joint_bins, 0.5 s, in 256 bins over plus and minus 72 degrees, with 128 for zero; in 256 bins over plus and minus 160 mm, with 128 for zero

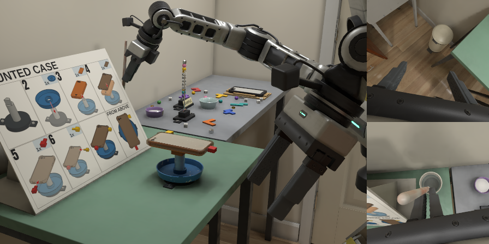R joints 117 47 -100 64 -97 83 -144, 610 -404 976, 46 -20 -86, -36 -93 2, 8. L joints 101 81 -55 123 -87 105 46, 370 351 1000, 53 5 -85, 9 -100 0, 82. Torso joints 224. Base. Camera 504 858 1265, -4 -95 -32, -100 4 2

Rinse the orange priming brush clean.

126 127 128 125 128 126 126 0 128 128 128 128 128 128 128 191 128 128 128 128
